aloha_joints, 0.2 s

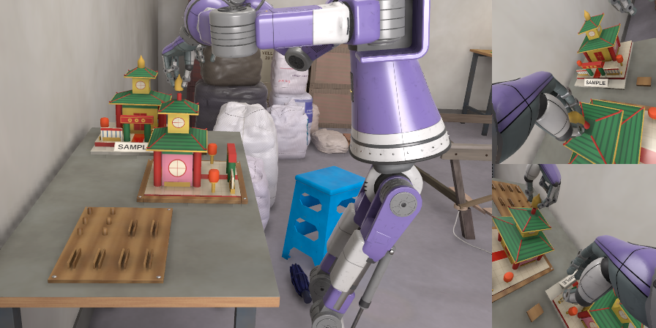R joints 48 48 -2 100 71 -96 -22, 475 -325 1108, 1 0 -100, 77 64 0, 25, tips 15 27 125, 24 67 126, 7 67 125, -10 41 66. L joints 95 21 -83 96 58 -66 43, 507 -65 1073, 0 0 -100, -81 58 0, 17, tips 15 -30 125, 24 -60 125, 6 -63 125, -10 -43 57. Torso joints 515. Base. Camera 205 1343 1346, 7 -94 -33, -99 -9 5
[1.660, 0.363, -1.456, 1.671, 1.020, -1.155, 0.752, 0.18, 0.015, -0.030, 0.125, 0.024, -0.060, 0.125, 0.006, -0.063, 0.125, -0.010, -0.043, 0.057, 0.838, 0.831, -0.030, 1.738, 1.237, -1.670, -0.387, 0.26, 0.015, 0.027, 0.125, 0.024, 0.067, 0.126, 0.007, 0.067, 0.125, -0.010, 0.041, 0.066, 0.515, 0.000, 0.000, 0.000]

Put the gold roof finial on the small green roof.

[1.653, 0.346, -1.467, 1.653, 1.015, -1.161, 0.750, 0.02, 0.016, -0.038, 0.123, 0.023, -0.057, 0.124, 0.006, -0.059, 0.123, -0.010, -0.043, 0.057, 0.838, 0.831, -0.030, 1.739, 1.237, -1.671, -0.386, 0.27, 0.015, 0.027, 0.125, 0.024, 0.067, 0.126, 0.007, 0.067, 0.125, -0.010, 0.040, 0.065, 0.515, 0.000, 0.000, 0.000]
